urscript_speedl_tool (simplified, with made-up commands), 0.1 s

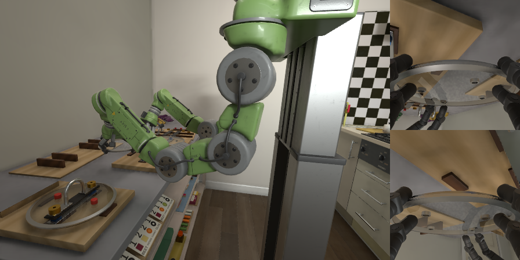R -273 255 894, -42 81 -40, 69 0 -72, 91, tips 18 -54 146, 18 54 147, -18 54 146, -18 -54 147. L -315 255 764, -11 81 57, -98 0 -20, 92, tips 18 54 147, 18 -54 146, -18 -54 147, -18 53 147. Base. Camera 344, 1 22 98, 100 -3 0

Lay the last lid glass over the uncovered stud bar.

right: speedl(in_tool([-0.002, -0.002, 0.003, 0.00, 0.00, 0.00]), a=5)
right: rq_move(101)
right: set_thumb([0.000, 0.000, 0.000])
right: set_index([0.000, 0.000, 0.000])
right: set_middle([0.000, 0.000, 0.000])
right: set_ring([0.000, 0.000, 0.000])
left: speedl(in_tool([0.000, 0.005, 0.000, 0.00, 0.00, 0.00]), a=5)
left: rq_move(100)
left: set_thumb([-0.002, 0.000, -0.009])
left: set_index([0.000, 0.000, 0.000])
left: set_middle([0.000, 0.000, 0.000])
left: set_ring([0.000, 0.000, 0.000])
set_base([-0.038, -0.008, 0.01])
